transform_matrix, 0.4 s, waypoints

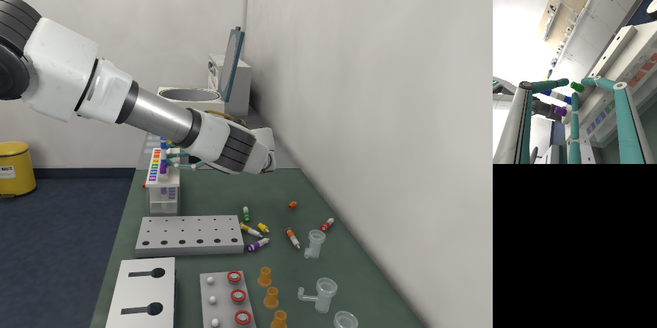R 455 -395 158, 0 98 -17, 2 -17 -98, 29, tips 0 -21 199, 18 11 199, -18 10 199. Base. Camera -460 -444 541, 89 -19 -40, -18 -98 8
matrix: 1.000 0.018 -0.001 0.455 0.004 -0.173 0.985 -0.395 0.017 -0.985 -0.173 0.158; gripper: 0.029; thumb: 0.000 -0.021 0.199; index: 0.018 0.011 0.199; middle: -0.018 0.010 0.199
base: 0.000 0.000 0.000

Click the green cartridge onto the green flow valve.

matrix: 0.997 -0.074 0.000 0.453 -0.015 -0.202 0.979 -0.430 -0.073 -0.976 -0.203 0.187; gripper: 0.031; thumb: 0.000 -0.022 0.199; middle: -0.019 0.011 0.199
